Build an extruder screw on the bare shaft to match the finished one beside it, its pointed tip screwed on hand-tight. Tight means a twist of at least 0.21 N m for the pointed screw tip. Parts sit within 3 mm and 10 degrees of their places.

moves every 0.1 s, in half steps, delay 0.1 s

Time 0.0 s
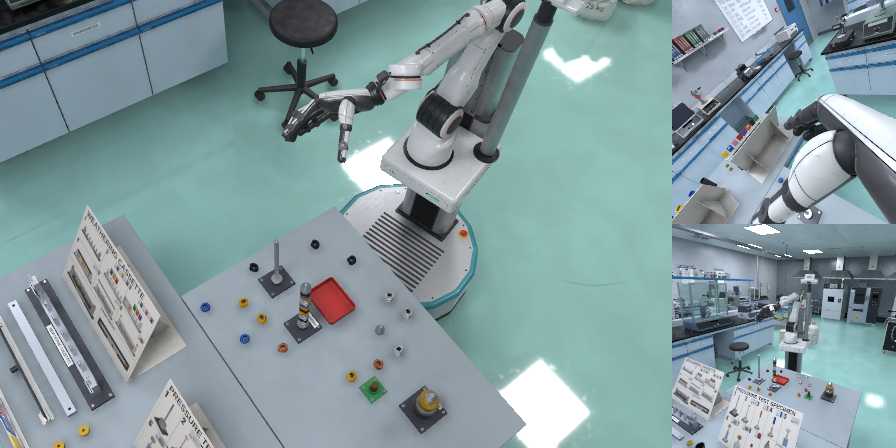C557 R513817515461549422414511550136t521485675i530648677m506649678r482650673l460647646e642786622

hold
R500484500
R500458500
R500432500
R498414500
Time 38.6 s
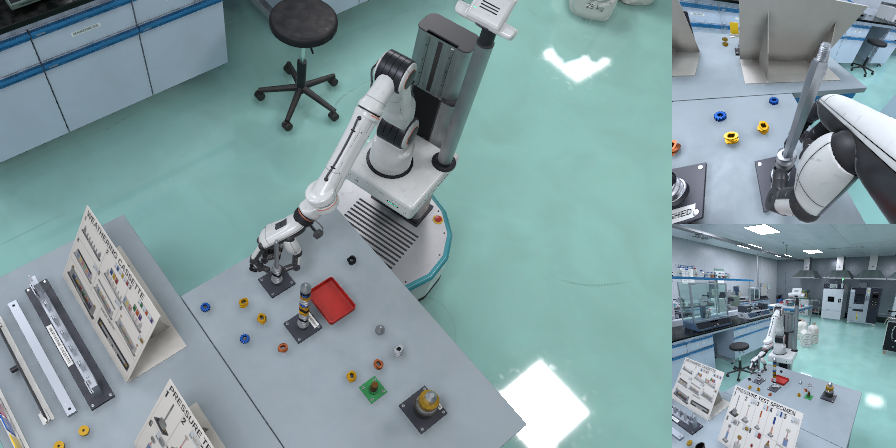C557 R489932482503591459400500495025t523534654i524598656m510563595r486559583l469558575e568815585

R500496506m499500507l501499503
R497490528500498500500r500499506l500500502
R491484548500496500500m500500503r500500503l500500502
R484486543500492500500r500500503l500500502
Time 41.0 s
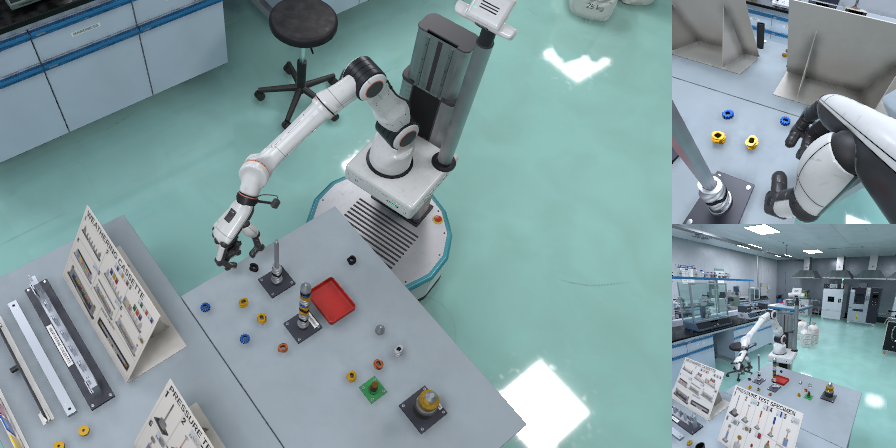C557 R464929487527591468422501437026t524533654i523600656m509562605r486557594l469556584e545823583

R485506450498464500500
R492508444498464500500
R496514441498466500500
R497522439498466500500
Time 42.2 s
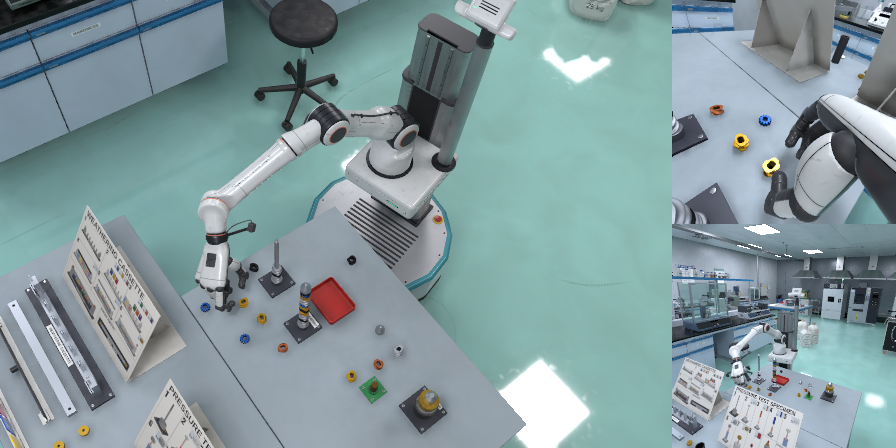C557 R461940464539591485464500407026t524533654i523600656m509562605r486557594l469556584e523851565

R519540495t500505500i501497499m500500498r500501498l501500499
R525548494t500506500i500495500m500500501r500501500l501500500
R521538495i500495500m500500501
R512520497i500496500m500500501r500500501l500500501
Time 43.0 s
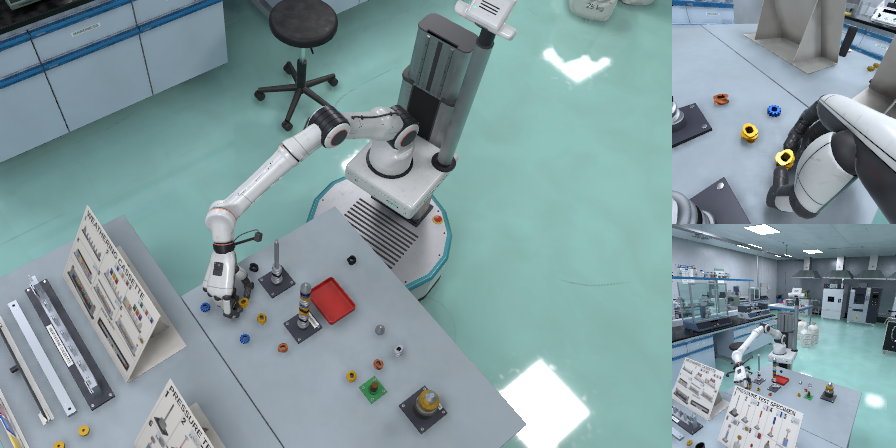C557 R466950462539591485464500407014t524541654i524591657m509561605r486557594l470556585e524852563

Rt500498500i500499500
Rt500501499i500497498m500500499r500500499l500500499
Rt500505498i501495497m500500495r500500496l501500496
Rt500508498i501493497l501501496
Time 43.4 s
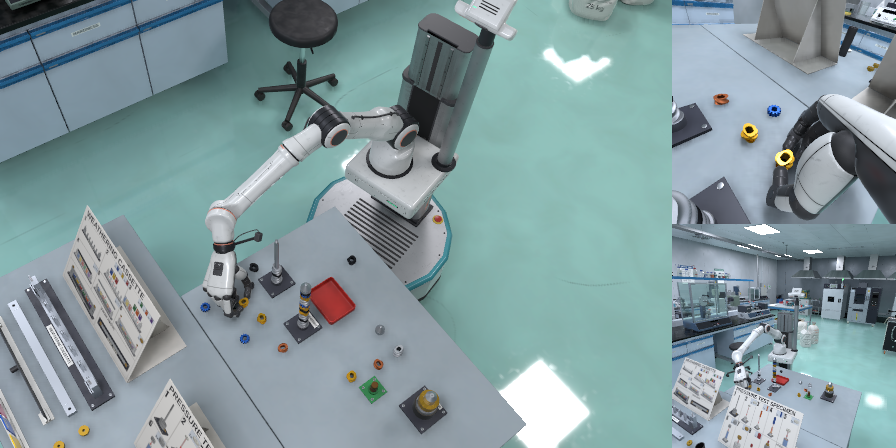C557 R466950462539591485464500407014t524540654i525589657m509562605r486557594l470556584e524852563

Rm500500495r500500496l501501496
R500492502t501508498i501492498m500500495r500500496l501501496
R501470504r500500496
R502442508500504500500t501508497m500500496r499501496l500501497
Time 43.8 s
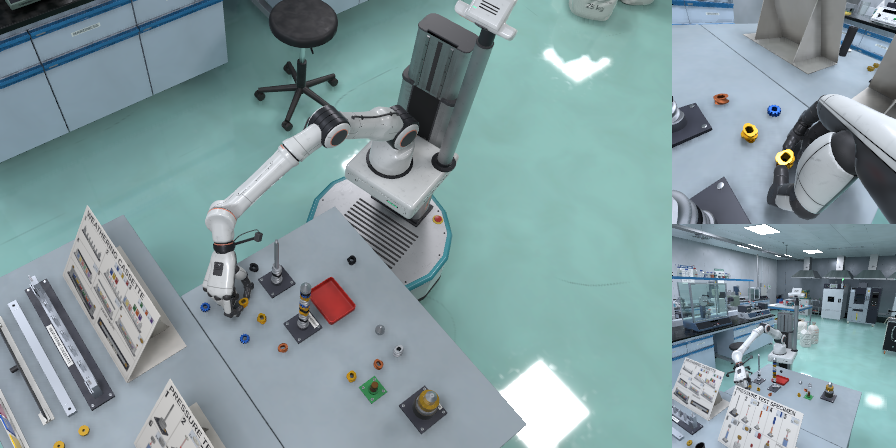C557 R466949462539591485464500407011t524542654i525588656m509562598r486557588l470557579e524852563

R502420518500516500500m500500496r499501496l500501497
R504412532500526500500
R504420542500532500500t501508497m500501496r500501496l500501497
R505434544502536500500
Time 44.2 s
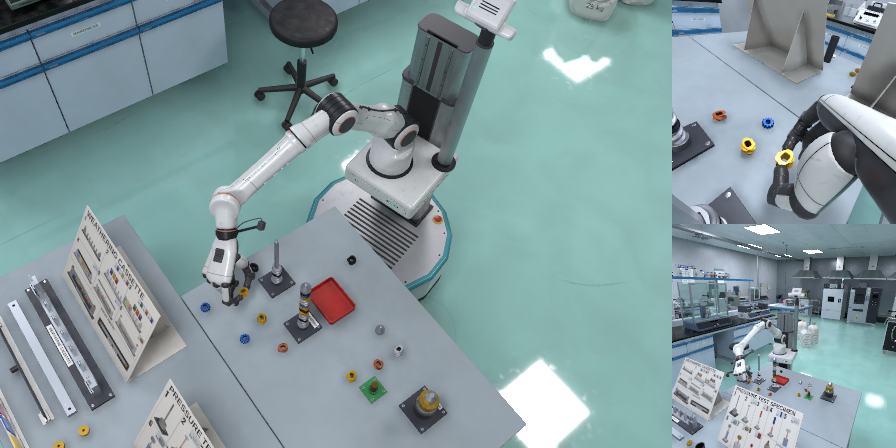C557 R466932467537591479451499413011t524543654i525588657m509562593r486558583l470558575e533836571

R507442544502536500500
R508442541502536500500m500501498r500502498l500501499
R508442541502536500500
R510442539502534500500
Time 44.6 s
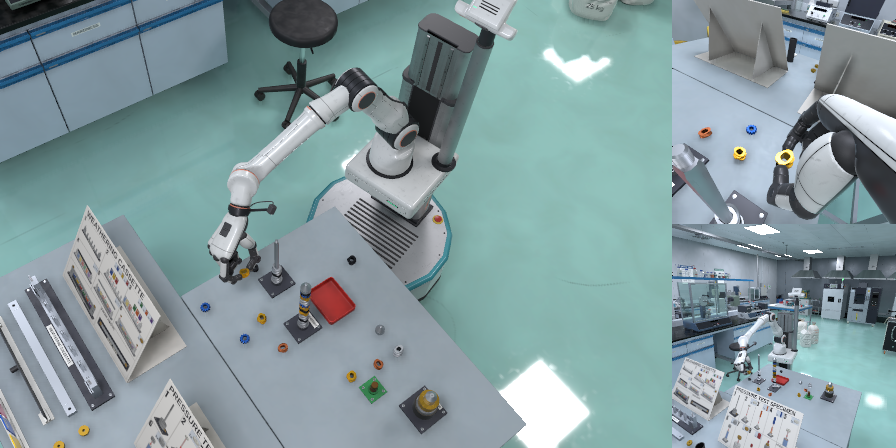C557 R466921475531590470431500428011t525543654i525588657m509563590r486559580l469559573e543826579

R512446538502534501500
R515450535502536501500
R518452531502536500500
R519454526504534499500
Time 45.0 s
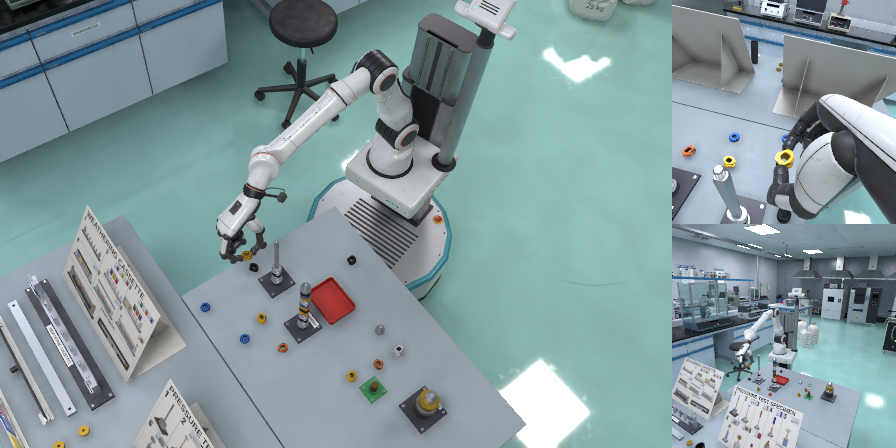C557 R468910483521590463414499450012t525543654i525588657m509564589r486560580l469560572e557817588

R522460523504532499500
R524460521502530501500
R525464518502530501500
R528464514502532500500
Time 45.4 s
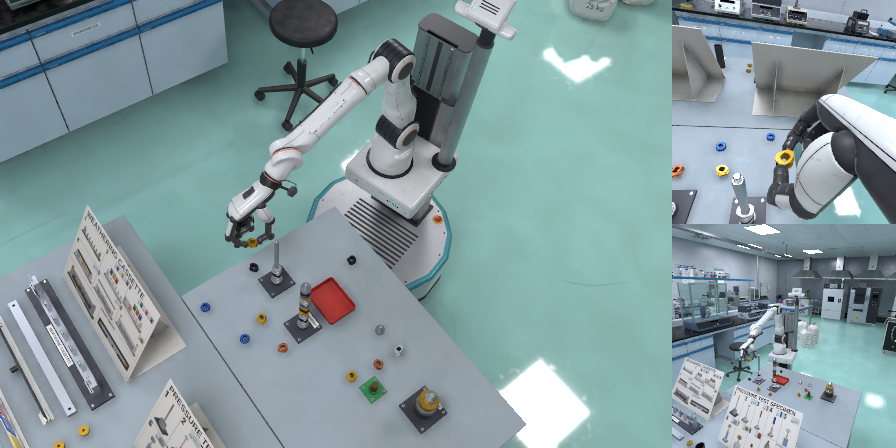C557 R472901488512590459404500473012t525543654i525588657m509564589r486560580l469560572e568813595

R532468513504534499500
R535468510504534499500
R537468509502536500500
R541470506502536500500
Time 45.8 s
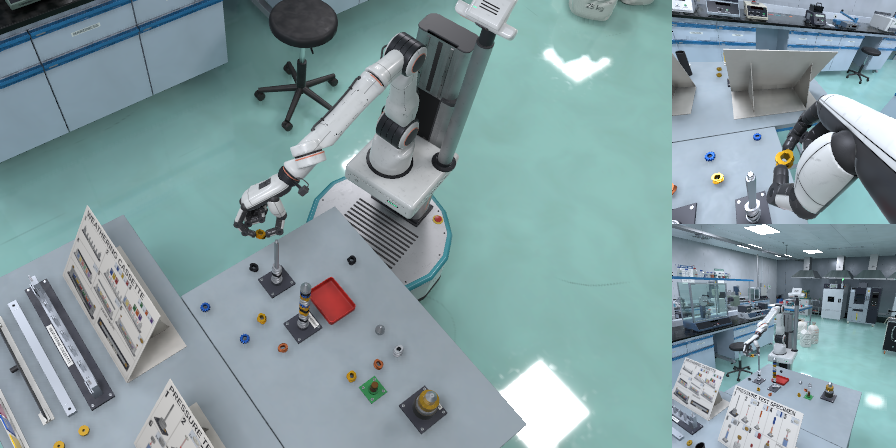C557 R479893491500590457400500502012t525543654i525588657m509564589r486560580l469560572e577811601

R542472504502536500500
R542472502502536500500
R541474500504536499500
R538476495504536499500
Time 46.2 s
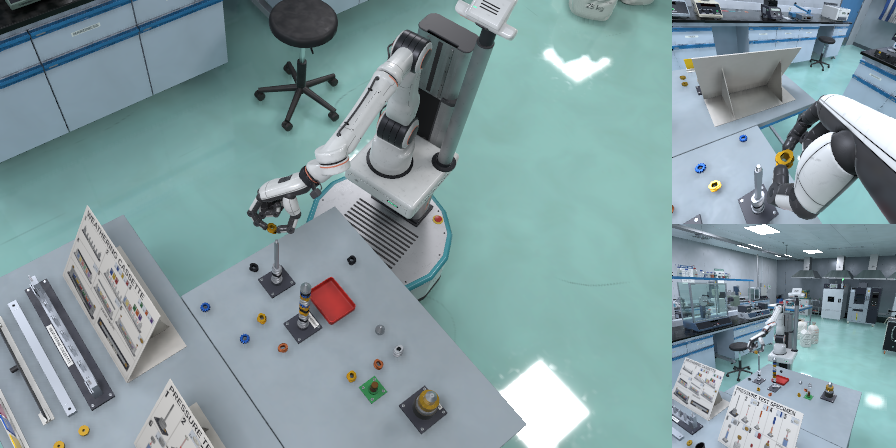C557 R486887492489590458403500526012t525543654i525588657m509564589r486560580l469560572e579811602

R530480488502532500500
R517488479501524498500
R505496478501516498500
hold
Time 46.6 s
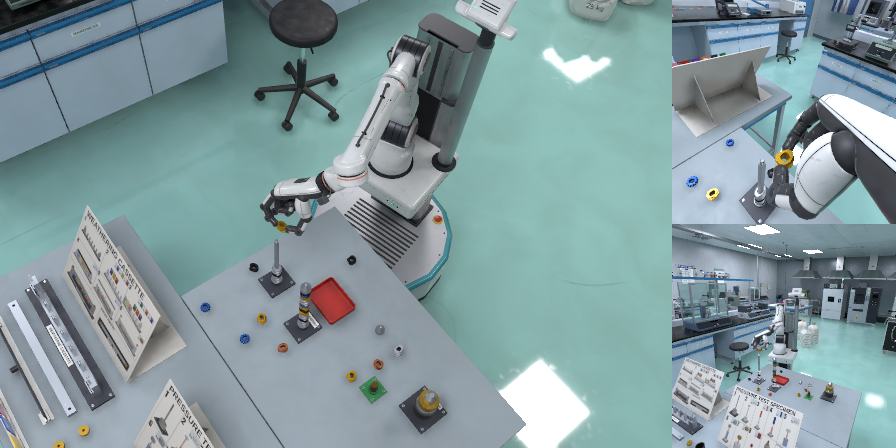C557 R492883489479591463413500549012t525543654i525588657m509564589r486560580l469560572e577812594

hold
hold
hold
R492502484500496502500
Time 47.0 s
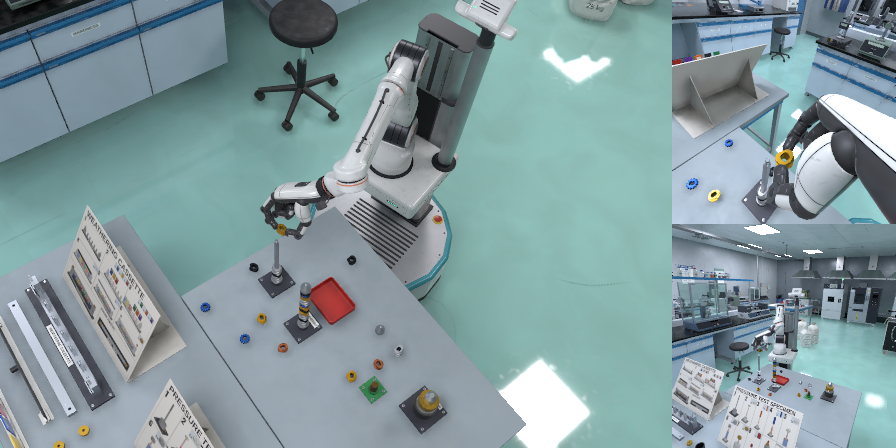C557 R492883489479591464414500550012t525543654i525588657m509564589r486560580l469560572e577812593

R482506469
R483516473500496502500
R490522486
R497524495
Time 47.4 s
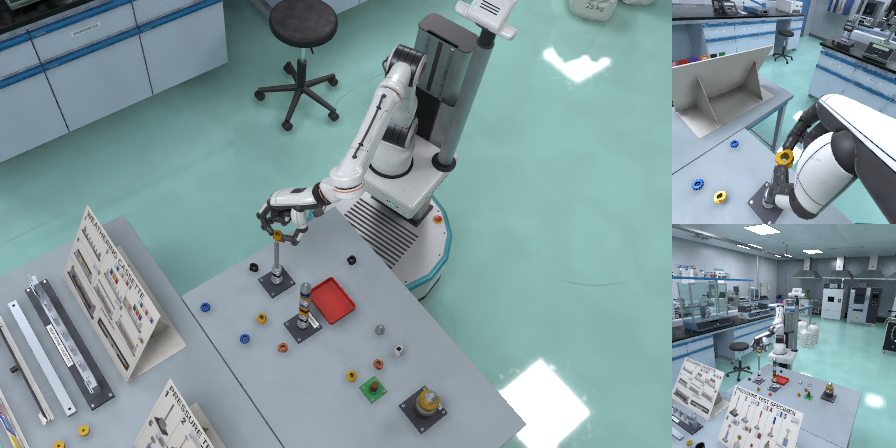C557 R489886483479591464412499548012t525543654i525588657m509564589r486560580l469560572e575813588

R500528500
R501534504i502491496r499501499
R500542502
R500560502
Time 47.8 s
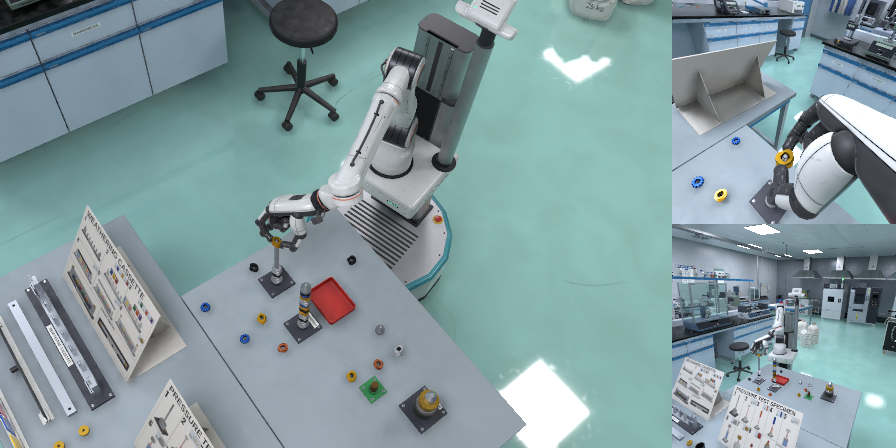C557 R489893483479591464412499548012t525543654i525588657m509564589r486561579l469560572e574814586

R500576502
R500588502
R500588502
R500578502
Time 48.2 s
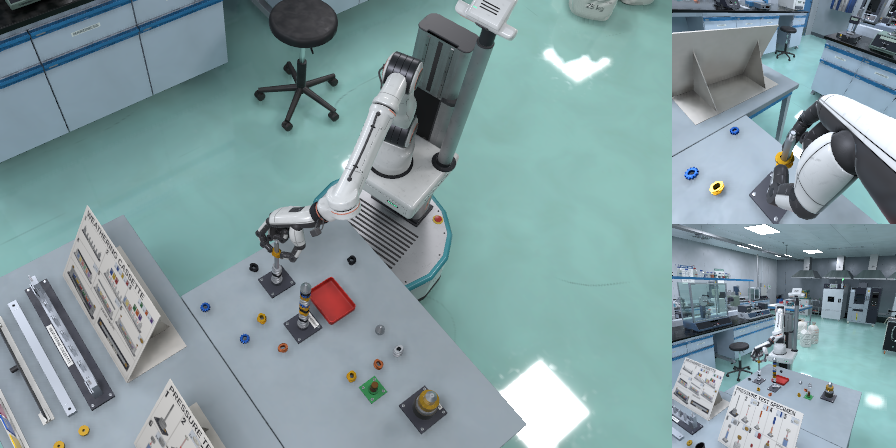C557 R489908483479591464412499548012t525543654i525588657m509564589r485561579l469560572e572815583

R500562502t500506498i501493497
R503544503t500502499i500498499
R502528501t500499500i500501500
R500512502t500499500i500501500
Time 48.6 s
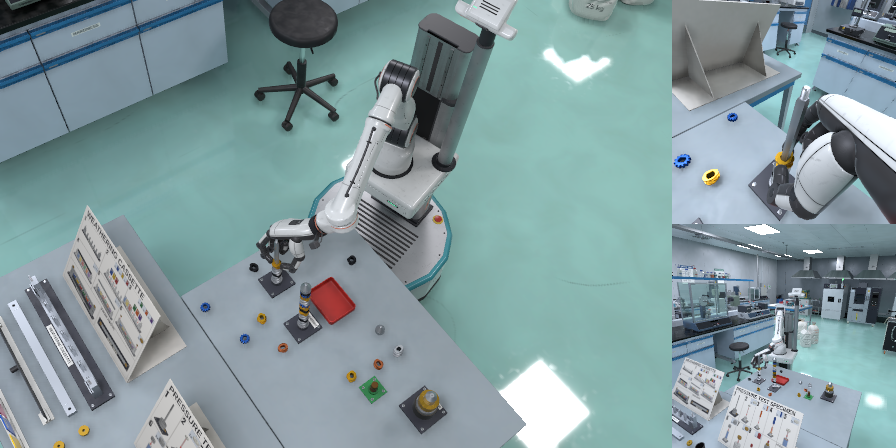C557 R489923483479591463412499548012t524542654i525588657m509564589r485561579l469560572e570817578

Rt500498500i500501500
Rt500497500i500502500
Rt499494500i499507499m500499503r500499502l500499502
Rt499492501i498510499m500499508l500500504
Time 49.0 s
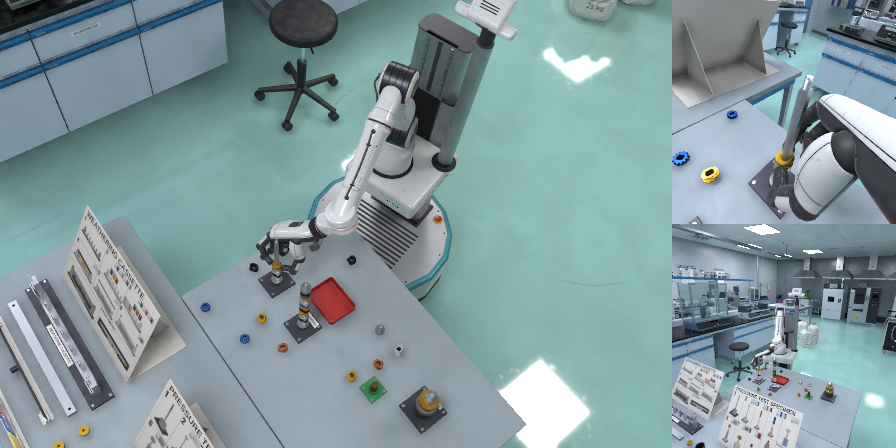C557 R489924483479591463412499548017t524539654i525591657m509564589r485561579l469560572e570817577

Rt500495500m500498510r500497508l501498505
Rt500498500i500503500m500499510r500498506l502497508
R503498505m500500508l501498505
R514492523r500500503
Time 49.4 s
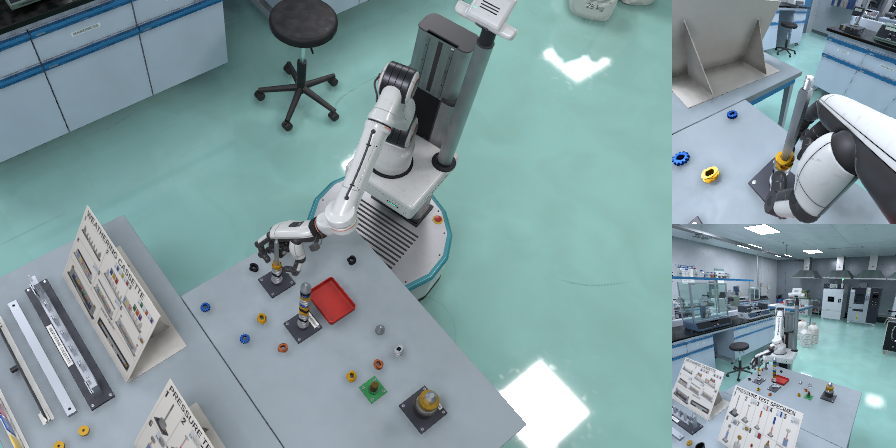C557 R489924483479591464412499548026t524533654i523600656m509561600r486558586l469557579e570817577

R527484543r500500503l500500502
R549484554500502500500m500500501r500500503
R569492555r500500503l501500502
R584504547502504500500m500500501r500500503l501499502
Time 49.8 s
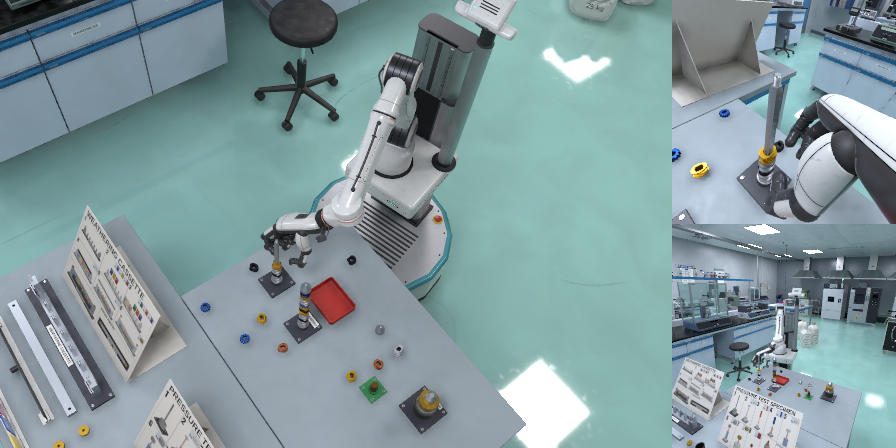C557 R497922492478591463413499549026t524533654i524600656m509562605r486558590l469557583e576813588

R589512535503506497500r500500503
R592518530503506495500
R592520528503506495500
R594520530503506497500
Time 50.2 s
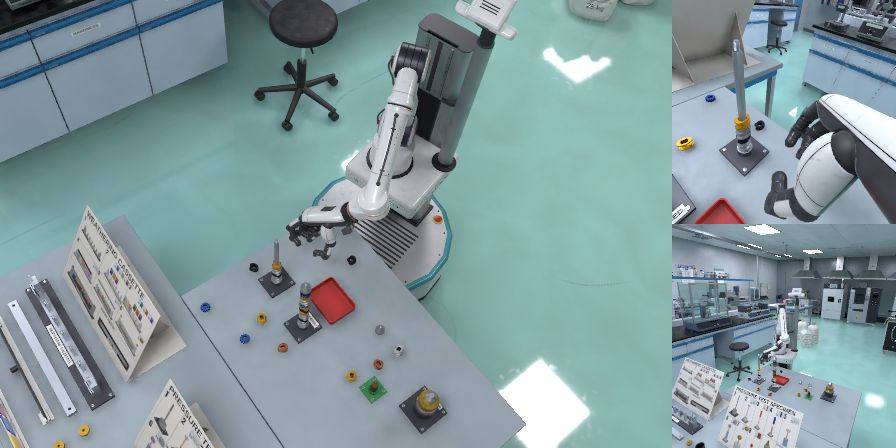C557 R517925500477591465415499552026t524533654i524600656m509562605r486558593l470556584e581812593

R594518528503506497500
R594520530503506495500
R592522528502506493500
R587530526501506496500
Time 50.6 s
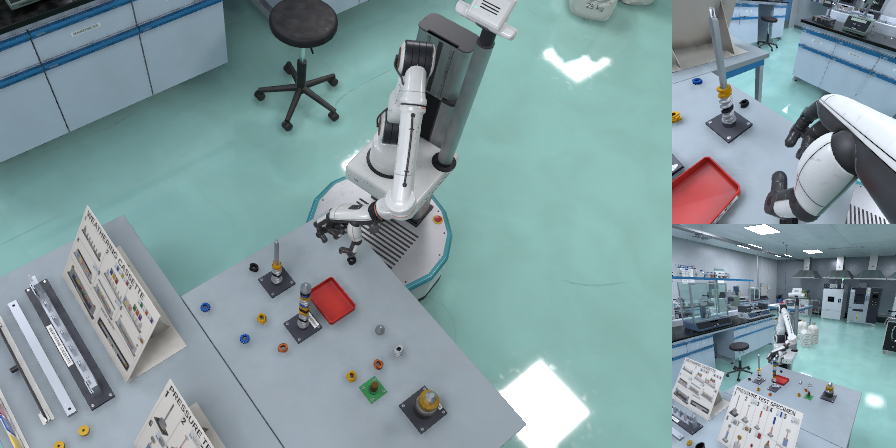C557 R534928505476591467417498556026t524533654i524600656m509562605r486558594l470556584e583811595

R577538520501504496500
R552546510503504495500
R523542500
R508528498
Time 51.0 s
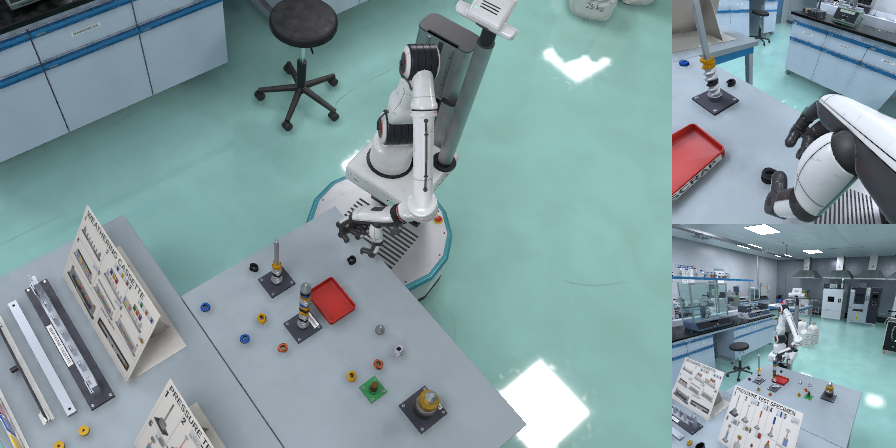C557 R551937509476592469420499560026t524533654i524600656m509562605r486558594l470556584e586813589

R502508500
hold
hold
hold
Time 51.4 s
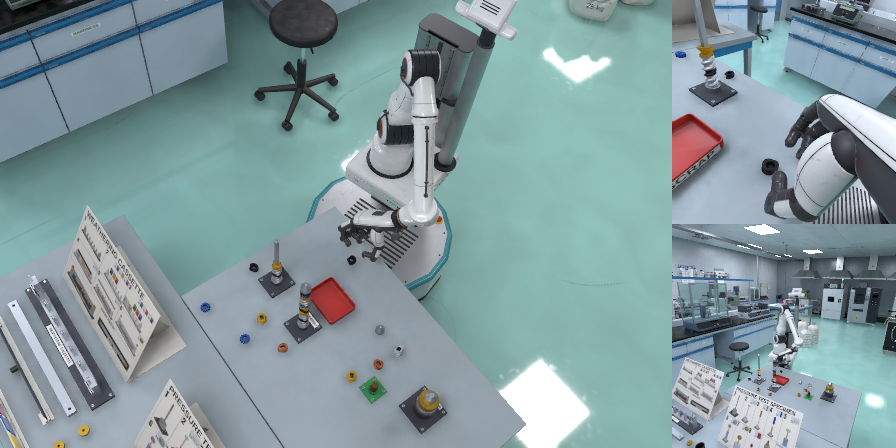C557 R551940509477592469420499560026t524533654i524600656m509562605r486558594l470556584e586813588

hold
R498500500
hold
hold
hold
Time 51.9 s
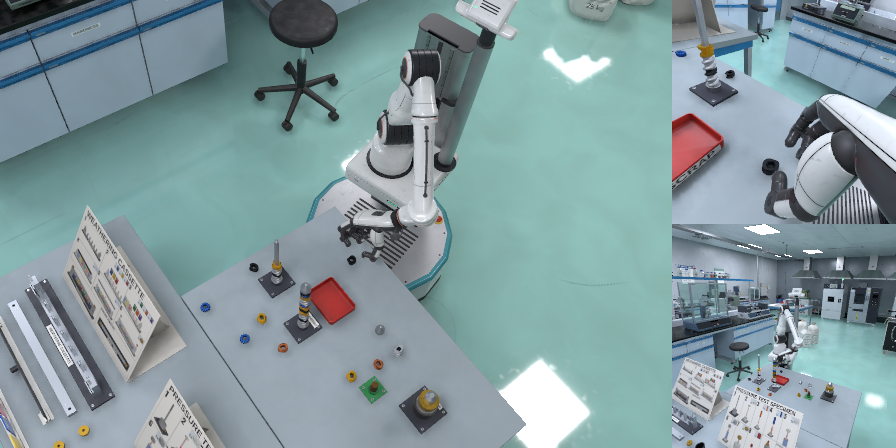C557 R551940509477592469420500559026t524533654i524600656m509562605r486558594l470556584e586813588

R492520494t500503500i500499500
R486542485t500505499i500497499m500500497r500500498l501500498
R483548484t500506500i500495500m499500500r500499500l501500500
R488538486m500500501l500500501
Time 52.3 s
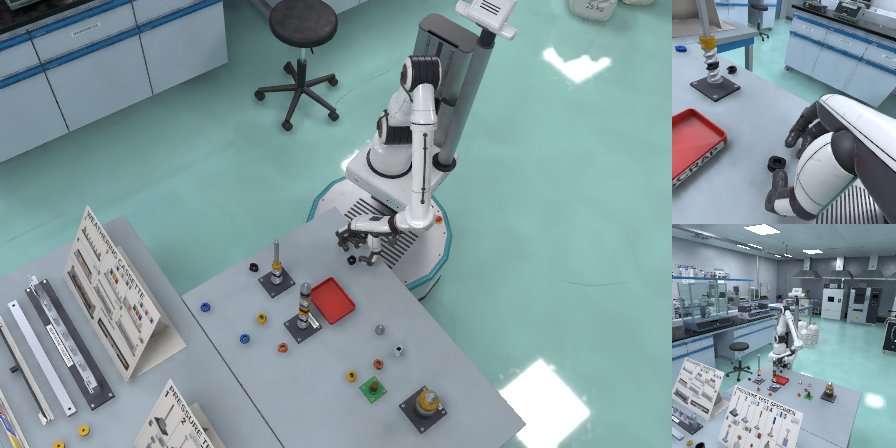C557 R549947506477593470420500560020t524538654i524597656m509562604r486557592l470556583e586815581

R495520495i500496501r500500501l500500501
R498506500t500502500i500495500
R499498502i501495500
Rt501502500i501495500
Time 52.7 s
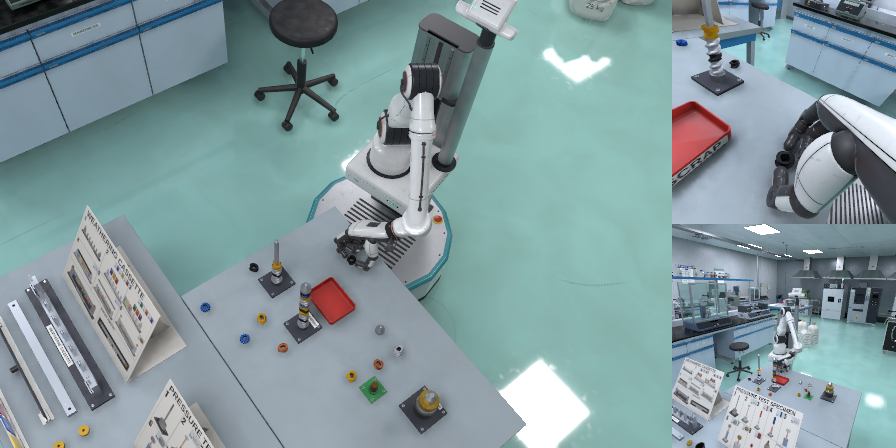C557 R548950505477592470420500559014t524541654i524591657m509562605r486557594l470556585e586816578

Rt501503500i501495500
Rt500500499i500499499
Rt500503498i500496497m500500497r500500497l500500498
Rt501506497i501494496m500499495r500500496l501500496
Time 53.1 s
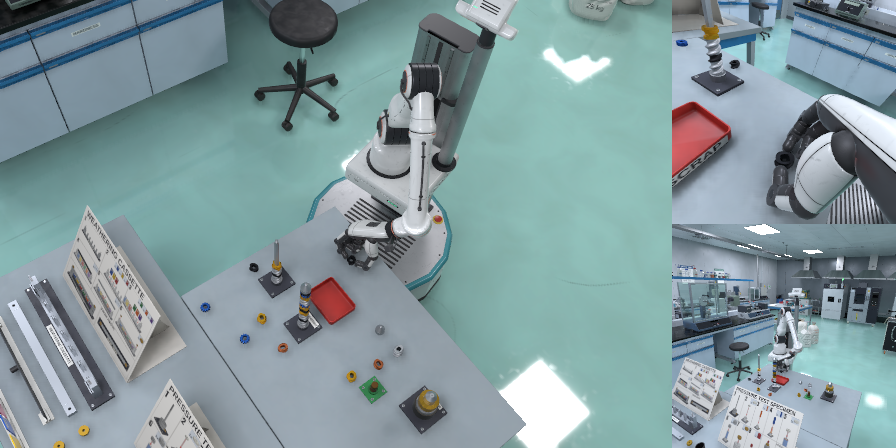C557 R548950505477592469420500559014t524541654i525590657m509562605r486557593l470556584e586816578

Rt501507498i501493497r500500496l501501496
Rt501508498i501493498m500500495r500500496l501501496
R499494502i501493498m500500495r500500496l501501496
R496470501i501492498m500500496r500501496
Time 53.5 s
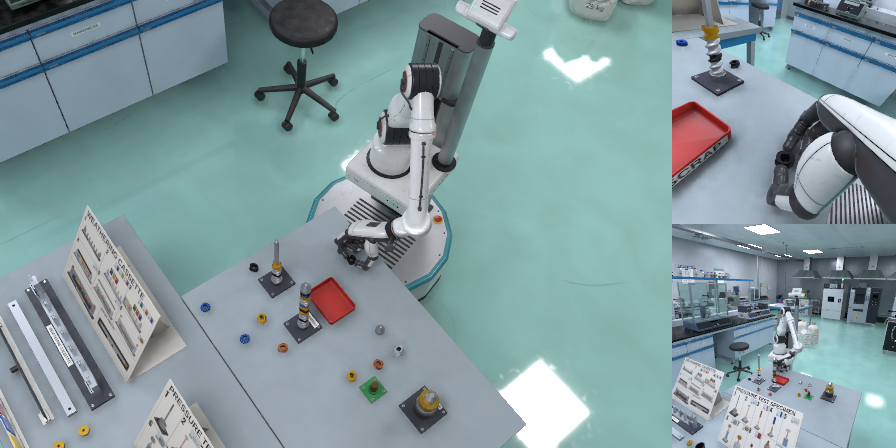C557 R548949505477592469420500559011t525542654i525588656m509561598r486557587l470557579e586816578

R492444500500496500500m500500496r500501496l500501497
R474422496500490500500m500500496r500501496l500501497
R451414496500482500500m500500496r500501496l500501497
R434416492498474500500m500501496l500501497
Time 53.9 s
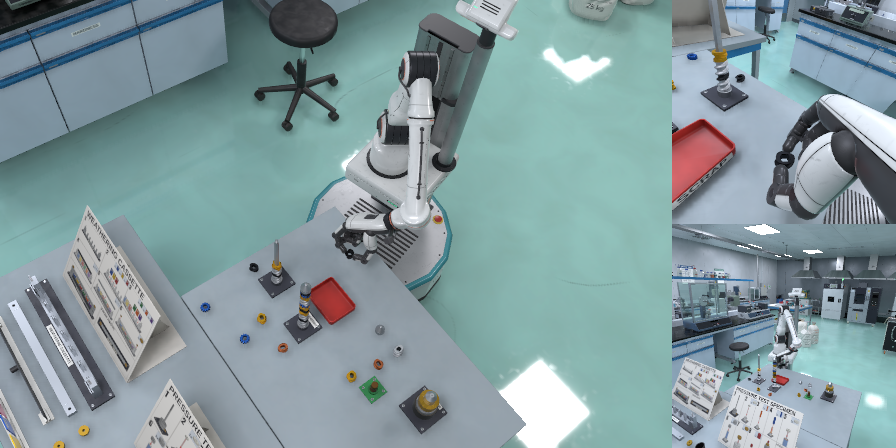C557 R544937504479593468416500555011t525542654i525588657m509561593r486558583l470558575e585813587

R423424490498472500500r499502498
R419426489500470502500
R417424488499470502500t500508497m500502499r499502499l500501499
R417424488499470502500
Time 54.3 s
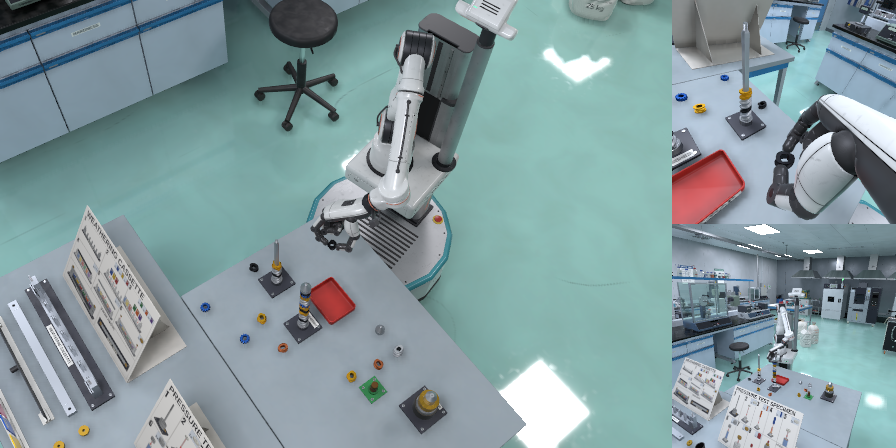C557 R528920501488593465406501535012t525542654i525588657m509562590r486560580l469559573e583811604

R417424488499470502500
R418424488499470502500
R418426488499470502500
R418426488499468504500
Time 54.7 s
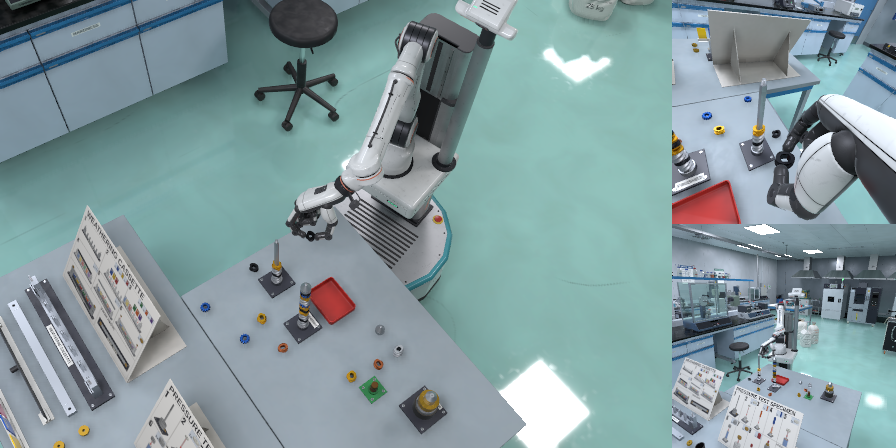C557 R509902498498593463400502509013t524542654i525588657m509564589r486560580l469560572e585811612

R418426488499470504500
R420426485499470502500
R423430482497472503500
R444450473497478503500
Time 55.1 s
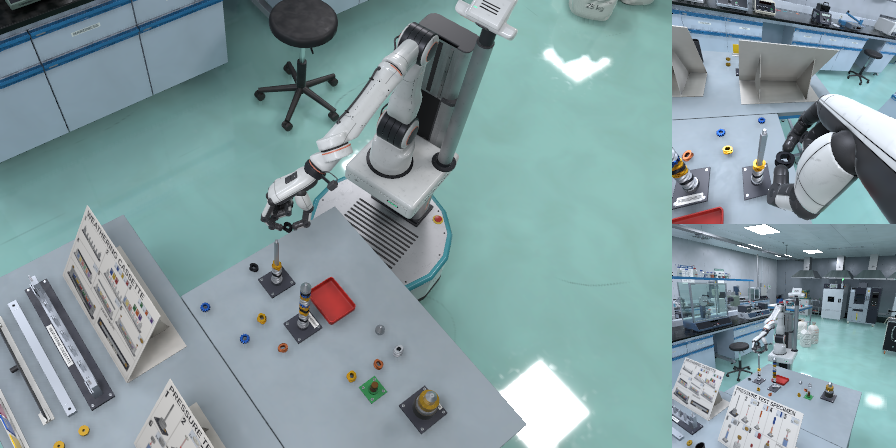C557 R495889495506593463401501488013t524542654i525588657m509564589r486560580l469560572e584810610

R464472464499486502500
R484490471498494500500
R496496491
hold
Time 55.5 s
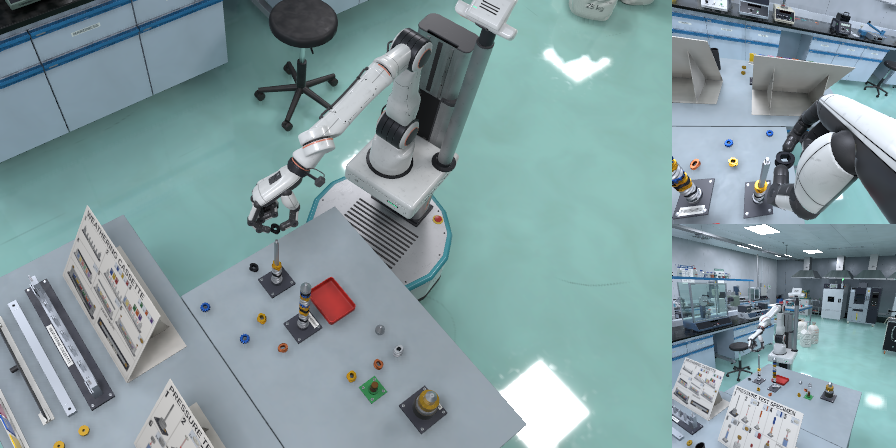C557 R488883489509593463402501479013t524542654i525588657m509564589r486560580l469560572e579811603

hold
hold
hold
R505504480499498502500
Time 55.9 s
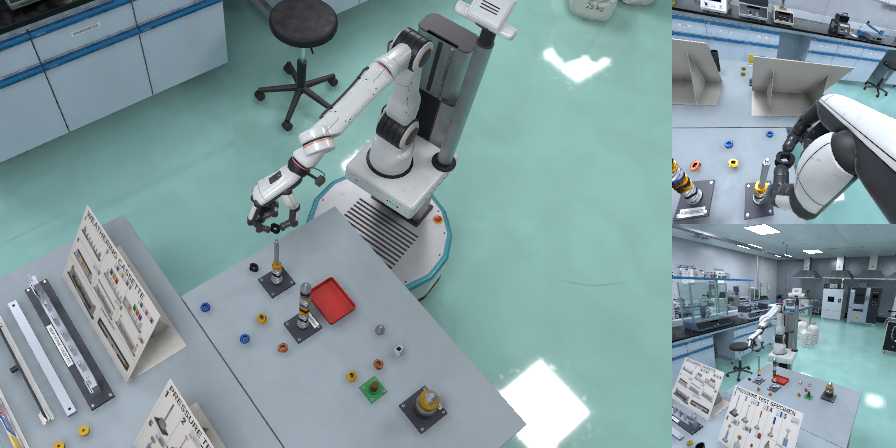C557 R488883489508592463402500479013t524542654i525588657m509564589r486560580l469560572e579811604

R509510463497498503500
R508520465499498502500
R504526483499498502500
R503528495
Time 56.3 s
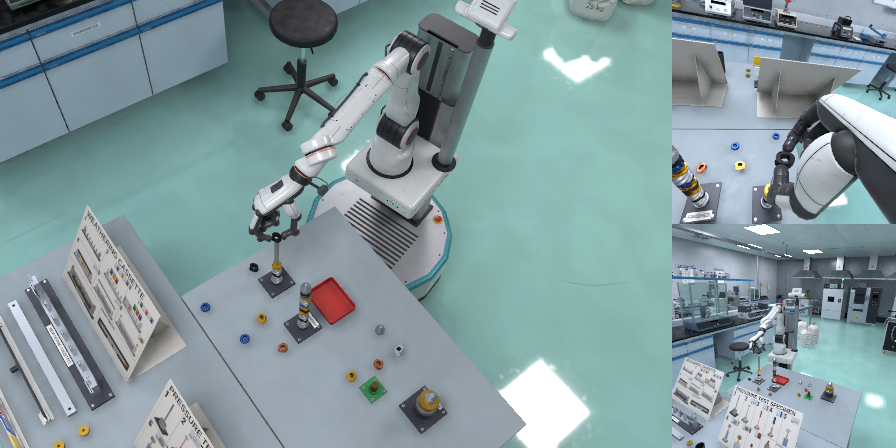C557 R489887482507592462403498477013t524542654i525588657m509564589r486560580l469560572e577811600

R502532500
R500542502
R500556502
R500574502
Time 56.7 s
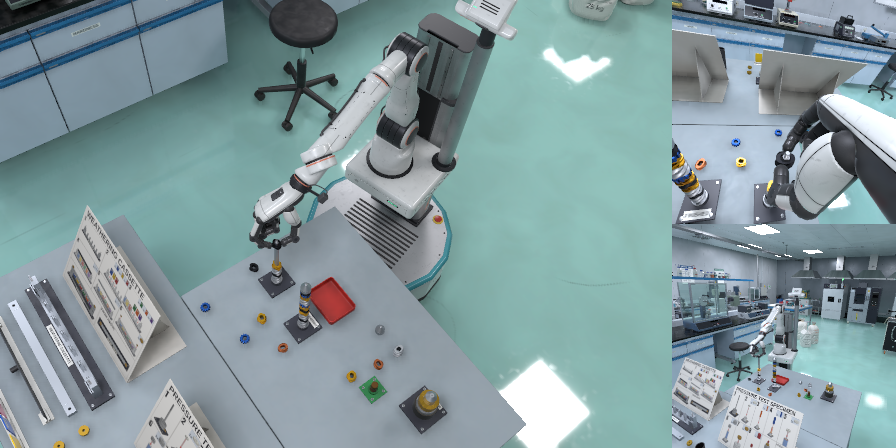C557 R489895482507592462403498477012t524542654i525588657m509564589r486560580l469560572e576811599

R500588502
R500588502
R500574500t500505498i501494497
R500554502t500502499i500498499
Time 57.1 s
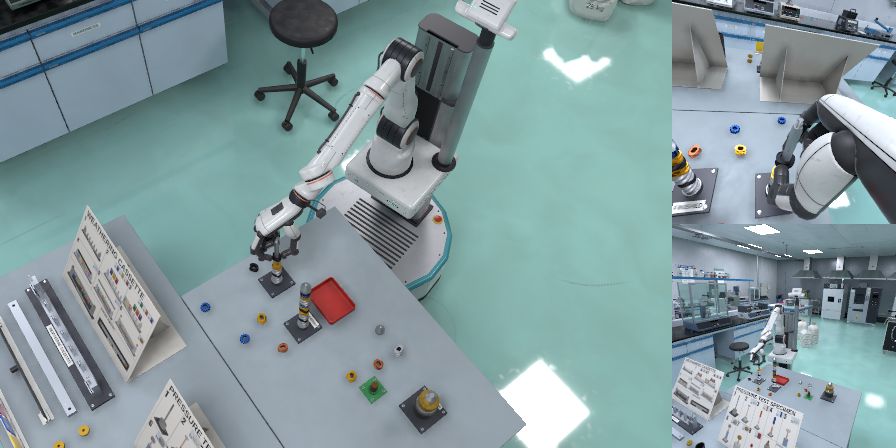C557 R489915482507592461403498477013t524542654i525588657m509564589r486560580l469560572e572813593

R500534502t500499500i500501500
R500512502t500499500i500501500
R500502502t500498500i500502500
Rt500498500i500502500
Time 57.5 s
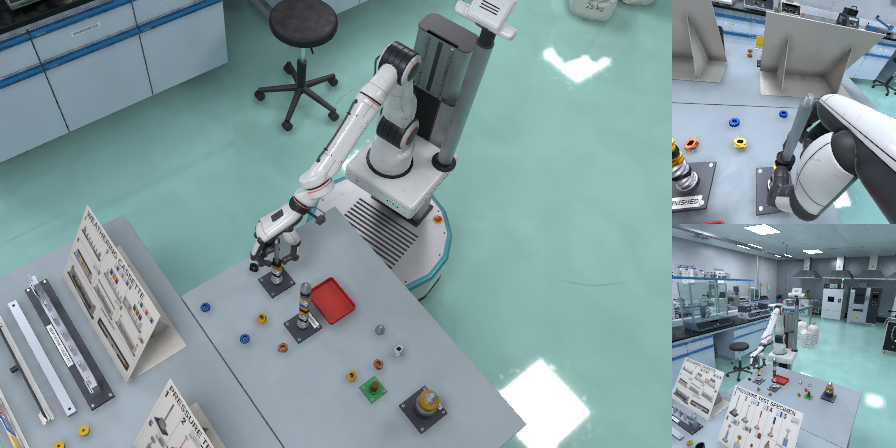C557 R489920482507592461403498477016t524540654i525590657m509564589r486560580l469560572e570813591

Rt500494500i499507500m500499502r500499502l500499502
Rt500493501i499509500m500499508r500498506l500500504
Rt500496501m500497511r500499505l500498505
Rm500498510r500498509l501497508
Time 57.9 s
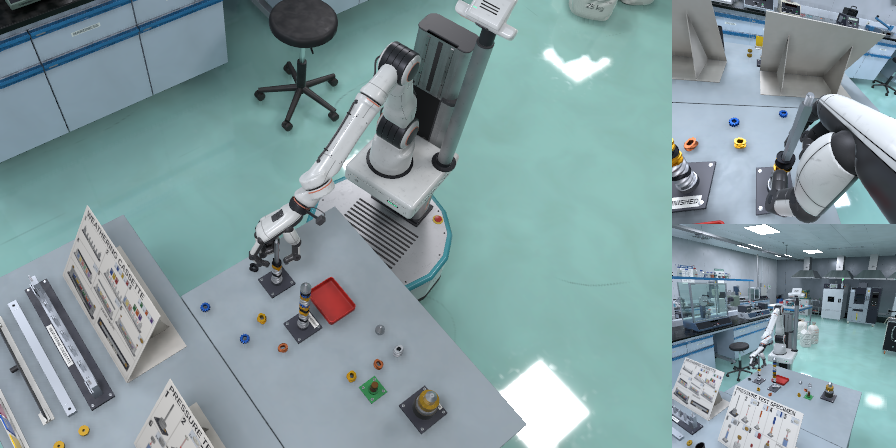C557 R489920482507592461403498477025t524534655i524598657m509563595r486559584l468559575e570813591

R500496506m500500507l501498505
R499490527m500501504r500499506
R502482551m500501503r500500503l501500502
R531480558500496498500r500500502
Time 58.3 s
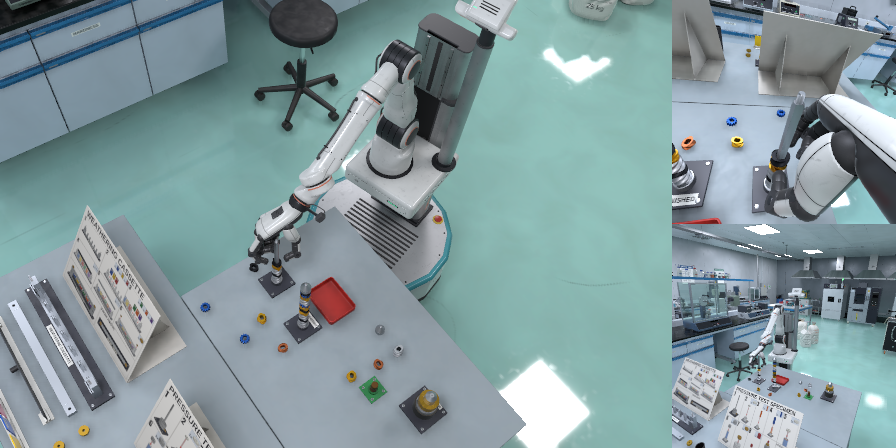C557 R489919486507592461403498477026t524534655i524600657m509562604r486557592l469557581e571813593

R565484552500492498500l501500502
R589490535500490500500l500499502
R601496518502488500500
R608500502501486498500l501499501
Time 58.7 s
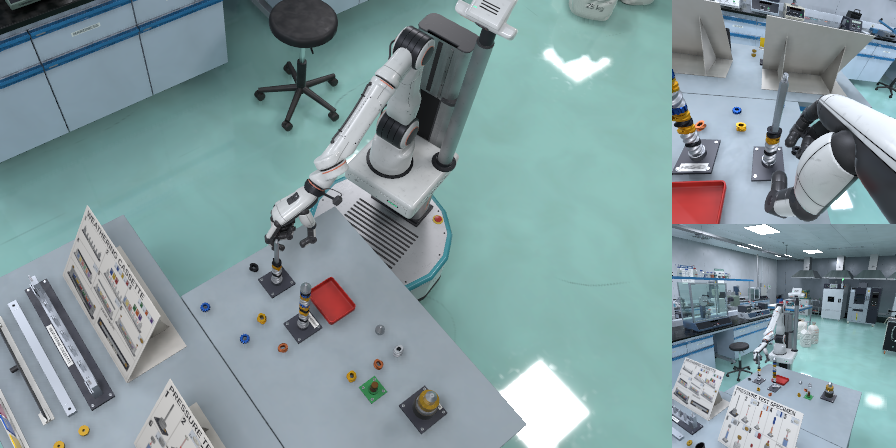C557 R503916495509592461404497472026t524534655i524600657m509562605r486557593l469556584e581811605

R607502490501484498500
R602504472501482498500l501500500
R596504455499480496500
R590502440499476496500
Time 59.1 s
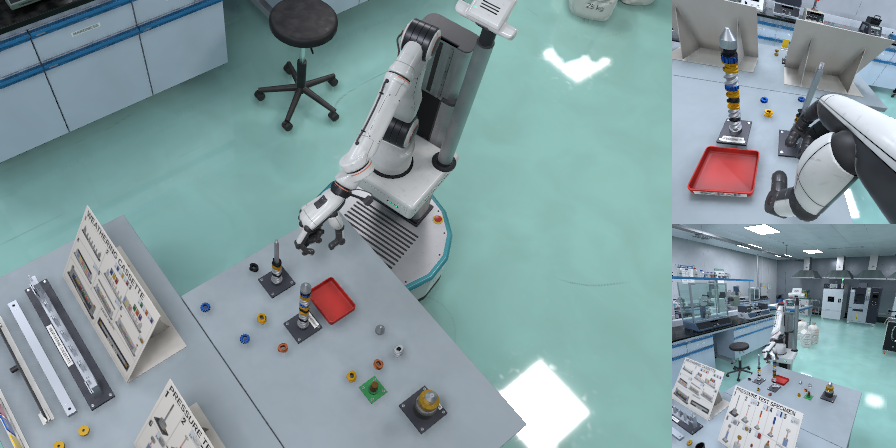C557 R528916490514592463408497460026t524534655i524600657m509562605r486557594l470555585e586811614

R581502430499476496500
R573502422499476496500
R568502417499476496500
R560502411499476496500
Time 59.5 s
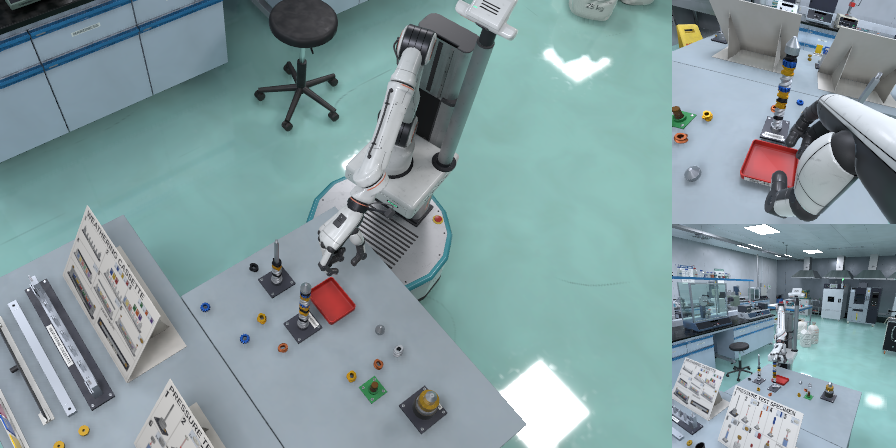C557 R543916477520592465416498447026t524534655i524600657m509562605r486557594l470555585e584810609

R555502406499476496500
R544506402497476497500
R535508401495476497500
R520514400498478499500
